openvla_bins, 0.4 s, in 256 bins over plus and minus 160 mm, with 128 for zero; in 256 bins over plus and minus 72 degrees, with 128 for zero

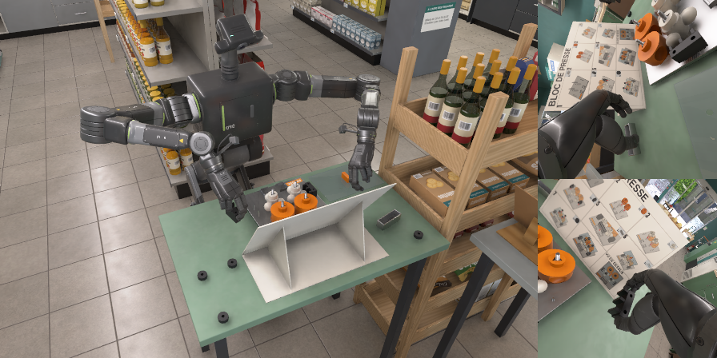R -108 91 1239, 1 78 62, 67 45 -58, 51, tips 16 15 125, 23 80 126, 6 82 125, -10 42 60, -22 40 55. L 324 15 1398, 33 87 36, 63 -49 61, 42, tips 15 -19 124, 24 -76 125, 6 -76 125, -10 -40 66, -21 -39 59. Base. Camera 992, -1 -78 -63

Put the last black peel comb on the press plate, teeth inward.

161 105 191 128 141 139 97 128 128 128 128 128 128 128 128 128 128 128 128 128 128 128 171 153 103 130 64 90 122 128 128 128 128 128 128 128 128 128 128 128 128 128 128 128 128 128 128
